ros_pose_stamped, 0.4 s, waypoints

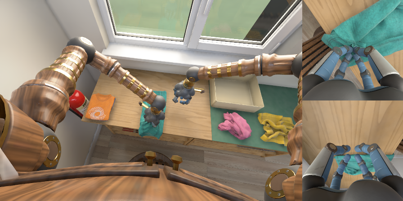R 592 -118 939, 0 9 -100, -71 71 7, 26, tips 0 -23 179, 22 0 179, 0 22 179, -23 0 179. L 421 48 885, 0 9 -100, 94 33 3, 6, tips 0 13 179, 13 0 180, 0 -13 180, -13 -1 180. Base. Camera 102 9 1790, 46 7 -88, 15 -99 0
right_pose: {position: {x: 0.5922, y: -0.1181, z: 0.9388}, orientation: {x: -0.381, y: 0.923, z: 0.043, w: 0.017}}
right_gripper: {position: 0.0256}
right_thumb: {thumb_x: 0.0000, thumb_y: -0.0228, thumb_z: 0.1789}
right_index: {index_x: 0.0223, index_y: 0.0001, index_z: 0.1785}
right_middle: {middle_x: 0.0002, middle_y: 0.0224, middle_z: 0.1786}
right_ring: {ring_x: -0.0226, ring_y: -0.0001, ring_z: 0.1788}
left_pose: {position: {x: 0.4208, y: 0.0484, z: 0.8853}, orientation: {x: -0.576, y: -0.817, z: -0.037, w: 0.024}}
left_gripper: {position: 0.0059}
left_thumb: {thumb_x: 0.0000, thumb_y: 0.0127, thumb_z: 0.1793}
left_index: {index_x: 0.0126, index_y: 0.0001, index_z: 0.1800}
left_middle: {middle_x: 0.0001, middle_y: -0.0128, middle_z: 0.1797}
left_ring: {ring_x: -0.0133, ring_y: -0.0009, ring_z: 0.1801}
base: {forward: 0.0000, left: 0.0000, turn_left: 0.000}

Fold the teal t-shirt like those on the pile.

right_pose: {position: {x: 0.5922, y: -0.1184, z: 0.9388}, orientation: {x: -0.381, y: 0.923, z: 0.043, w: 0.017}}
right_gripper: {position: 0.0260}
right_thumb: {thumb_x: 0.0000, thumb_y: -0.0227, thumb_z: 0.1796}
right_index: {index_x: 0.0232, index_y: 0.0001, index_z: 0.1792}
right_middle: {middle_x: 0.0002, middle_y: 0.0232, middle_z: 0.1787}
right_ring: {ring_x: -0.0232, ring_y: -0.0002, ring_z: 0.1790}
left_pose: {position: {x: 0.4201, y: 0.0465, z: 0.8828}, orientation: {x: -0.576, y: -0.816, z: -0.037, w: 0.024}}
left_gripper: {position: 0.0000}
left_thumb: {thumb_x: 0.0000, thumb_y: -0.0054, thumb_z: 0.1663}
left_index: {index_x: -0.0152, index_y: 0.0001, index_z: 0.1590}
left_middle: {middle_x: 0.0000, middle_y: 0.0143, middle_z: 0.1597}
left_ring: {ring_x: 0.0147, ring_y: 0.0001, ring_z: 0.1591}
